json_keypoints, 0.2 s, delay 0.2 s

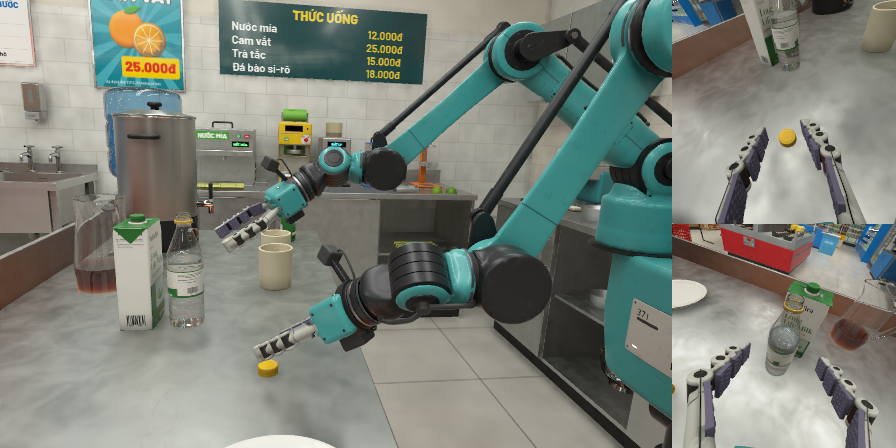R 864 -224 1043, 82 21 -53, 25 -97 0, 94. L 763 -6 936, 63 -52 -58, -64 -77 0, 50. Camera 768 596 1246, -14 -97 -21, -99 13 4
{"right": {"points": [765.6, -249.0, 1106.7, 850.1, -168.5, 1043.3, 878.4, -278.9, 1043.2]}, "left": {"points": [687.7, 56.8, 1005.4, 740.9, -32.8, 936.4, 785.5, 21.0, 936.2]}}

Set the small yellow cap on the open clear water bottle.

{"right": {"points": [818.8, -234.6, 1059.0, 903.3, -154.1, 995.6, 931.6, -264.5, 995.5]}, "left": {"points": [697.3, 48.9, 977.6, 750.6, -40.7, 908.6, 795.1, 13.2, 908.5]}}
